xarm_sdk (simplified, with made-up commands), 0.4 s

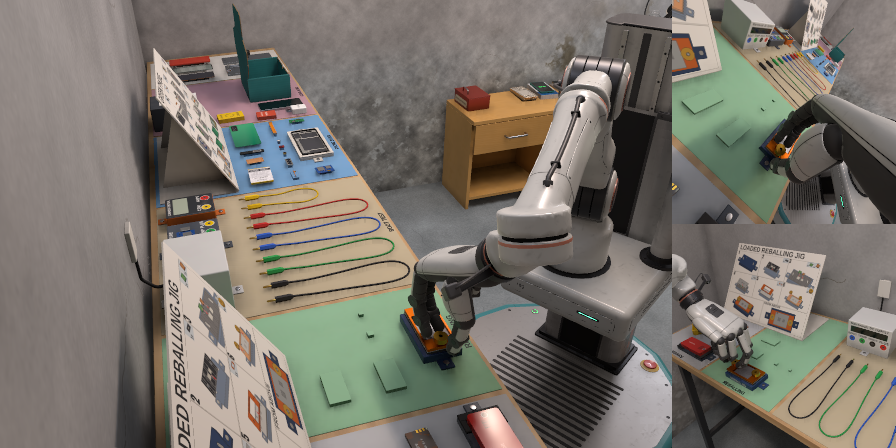R 628 35 50, 0 -1 -100, -28 -96 1, 32, tips 20 37 177, 34 90 178, 9 90 178, -14 58 91, -31 55 84. Base. Camera 1254 452 721, -59 -61 -53, -70 71 -4
arm.set_servo_cartesian([627.7, 35.0, 50.1, 179.4, -0.1, -16.3])
arm.set_gripper_position(197)
arm.move_thumb(20.5, 37.2, 177.5)
arm.move_index(33.5, 90.1, 178.3)
arm.move_middle(9.1, 90.1, 178.2)
arm.move_ring(-13.9, 58.2, 90.9)
arm.move_little(-30.6, 55.3, 84.3)
base.move(0.0, 0.0, 0.0)

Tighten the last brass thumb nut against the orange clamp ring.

arm.set_servo_cartesian([625.1, 30.6, 79.6, 178.6, -0.8, -13.7])
arm.set_gripper_position(238)
arm.move_thumb(21.5, 34.9, 176.7)
arm.move_index(33.5, 97.7, 178.1)
arm.move_middle(9.2, 98.0, 178.0)
arm.move_ring(-13.9, 57.1, 93.5)
arm.move_little(-30.4, 55.4, 84.8)
base.move(-0.3, 0.0, 0.0)
